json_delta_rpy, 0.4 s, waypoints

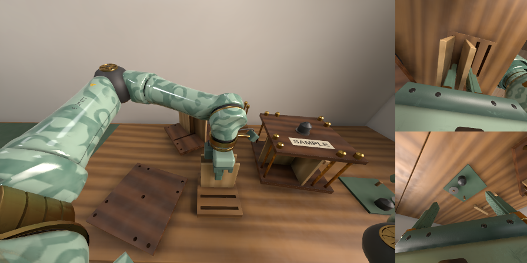R 697 -323 903, 34 -1 -94, 1 100 -1, 110. L 462 147 863, 0 0 -100, -82 -57 0, 22. Base. Head 36 37. Camera 218 51 1215, 65 47 -60, 58 -81 0

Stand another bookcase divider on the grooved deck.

{"right": {"position": {"x": -0.1, "y": 0.1, "z": 0.1}, "rotation": {"roll": 0.0, "pitch": 0.0, "yaw": 0.5}}, "left": {"position": {"x": 0.2, "y": -0.4, "z": -27.0}, "rotation": {"roll": -0.3, "pitch": -0.1, "yaw": -0.9}}, "base": {"forward": -0.2, "left": 0.2, "turn_left": 0.0}}
